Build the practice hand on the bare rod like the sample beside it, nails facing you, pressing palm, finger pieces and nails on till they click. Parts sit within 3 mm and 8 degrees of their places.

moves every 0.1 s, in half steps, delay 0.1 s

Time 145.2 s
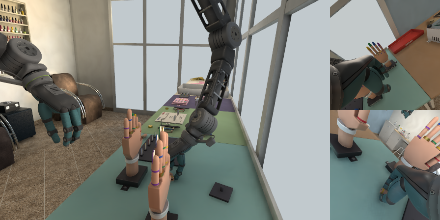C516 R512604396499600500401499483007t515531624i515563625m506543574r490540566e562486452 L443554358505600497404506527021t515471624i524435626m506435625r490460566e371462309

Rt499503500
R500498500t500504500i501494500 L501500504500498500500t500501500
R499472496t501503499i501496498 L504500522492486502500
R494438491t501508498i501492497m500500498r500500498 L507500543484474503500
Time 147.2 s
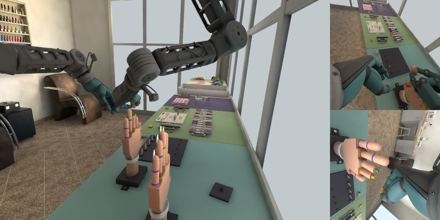C516 R474548423521547586409541500003t516533624i516560625m507545563r490543556e560488433 L454554430550568446474453416022t515472624i524435626m506435625r490460566e400498348

R447562519515504452500i501489496 L501500522493484504500
R461554508505502466500
R480534504501502484500 L502500500500500500500
L502500500
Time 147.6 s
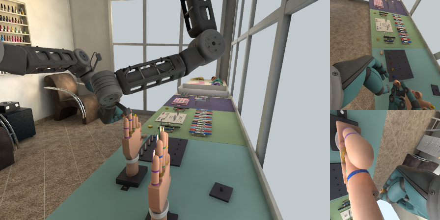C516 R464560427536528589427567509003t516534624i516560625m507545563r490543556e538497422 L454554434554566448483447417022t515472624i524435626m506435625r490460566e403499352

Rt500509497i501491497
R500500500t500505498i501495498
Rt500504499i501496499m500500501r500500501 L502500498
Rm500500502r500500502 L513502495499506496500
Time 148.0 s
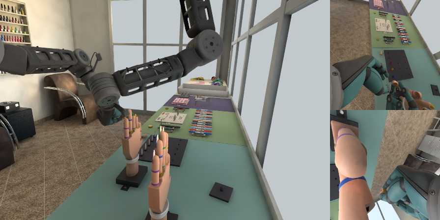C516 R464561427537529588427567508004t516533624i516560625m507545563r490543556e537497421 L455554435554566448483448417022t515472624i524435626m506435625r490460566e403499352

Rr500499502 L525504493499510494500
Rr500499502 L529508490499508494500
L525514485499506496500t500495500i500506500m500505500
L516512487
